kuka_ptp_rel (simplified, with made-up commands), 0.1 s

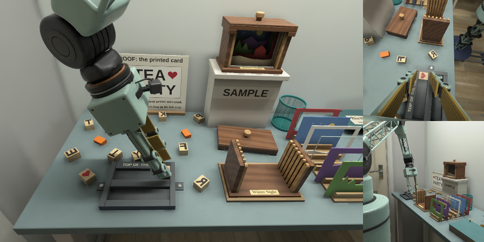R joints 37 60 80 -16 60 -27, 635 -557 62, -39 -1 -92, -1 100 0, 47. Torso joints 272. Camera 618 -189 471, -6 -80 -60, -100 4 5

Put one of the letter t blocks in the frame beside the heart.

PTP_REL {A1 0.18, A2 -0.25, A3 -0.98, A4 0.27, A5 -0.99, A6 -1.62}
GRIP(47.2)
